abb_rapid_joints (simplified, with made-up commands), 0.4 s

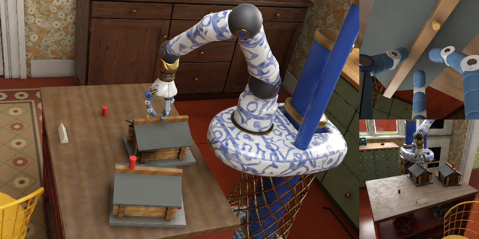R joints -33 36 -66 130 51 48 19, 373 -121 177, 0 5 -100, 2 -100 -5, 32, tips 0 -25 147, 20 12 146, -20 12 146. Torso joints 545. Base. Camera 878 1086 1077, -36 -74 -57, -93 32 17
MoveAbsJ [-32.6,36.2,-66.3,130.3,51.3,48.0,19.2], v10, fine, tool0;
g_MoveTo 31.6;
Set_thumb [0.0,-24.7,146.6];
Set_index [19.9,12.1,145.8];
Set_middle [-19.9,12.2,145.8];
Set_torso [545.0];
Set_base [0.0,0.0,0.0];

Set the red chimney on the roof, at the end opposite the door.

MoveAbsJ [-18.2,43.2,-61.1,117.1,51.2,53.2,11.7], v200, fine, tool0;
g_MoveTo 37.5;
Set_thumb [0.0,-27.4,146.6];
Set_index [22.7,13.2,146.3];
Set_middle [-22.9,13.3,146.3];
Set_base [-0.1,0.0,0.0];
